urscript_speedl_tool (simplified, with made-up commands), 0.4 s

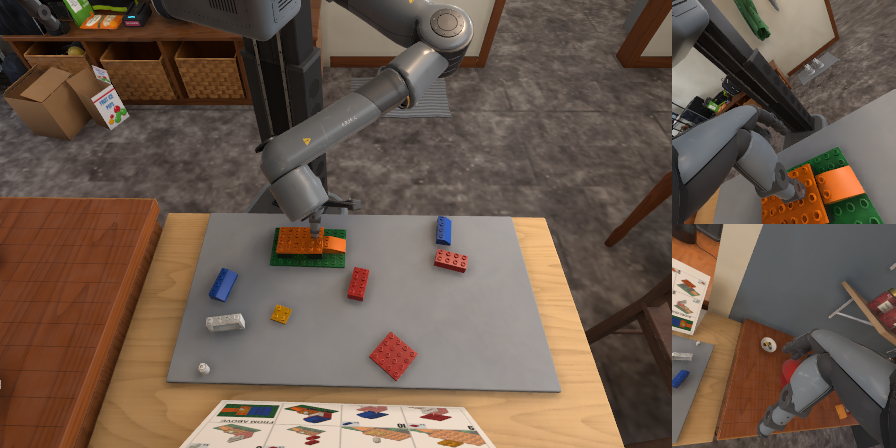R -420 267 480, 0 100 0, -45 0 -90, 96, tips 17 -13 122, 29 106 123, 6 107 125, -18 107 121. L -60 671 503, -1 100 1, 10 1 -99, 51, tips 17 0 123, 28 -92 125, 6 -44 75, -13 -40 67. Base. Camera 743, -1 81 58, 100 2 0

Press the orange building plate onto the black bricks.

right: speedl(in_tool([0.000, 0.000, 0.000, 0.00, 0.00, 0.00]), a=5)
right: rq_move(0)
right: set_thumb([0.000, 0.000, 0.000])
right: set_index([0.000, 0.000, 0.000])
right: set_middle([0.000, 0.000, 0.000])
right: set_ring([0.000, 0.000, 0.000])
left: speedl(in_tool([0.003, 0.001, 0.056, 0.00, 0.00, 0.00]), a=5)
left: rq_move(120)
left: set_thumb([0.000, 0.000, 0.000])
left: set_index([0.000, 0.000, 0.000])
left: set_middle([0.000, 0.000, 0.000])
left: set_ring([0.000, 0.000, 0.000])
set_base([0.000, 0.000, 0.000])
